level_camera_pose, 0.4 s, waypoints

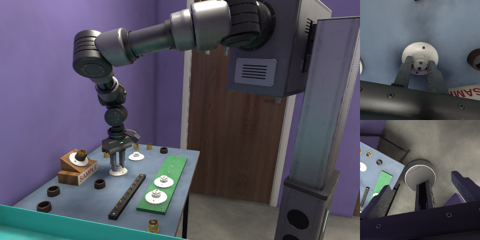R 188 -31 1231, 0 100 0, 85 0 53, 110. L -228 426 831, 0 100 -1, -56 0 -83, 29. Camera 453, 1 26 97, 100 -4 0
R547492558500600500585500553110 L443606458500600499444500417029

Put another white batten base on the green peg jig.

R547492558500600500584500555110 L446599458500600499455500411000
